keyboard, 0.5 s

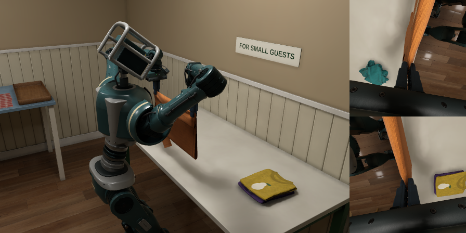R 86 523 1299, 0 100 0, 86 0 51, 4. L -102 522 1625, 0 100 1, -86 0 -50, 4. Base. Camera 874, 0 38 92, 100 0 0

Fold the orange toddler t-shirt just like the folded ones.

R> a19 r11 s11 x2 L> a19 r11 s12 x3
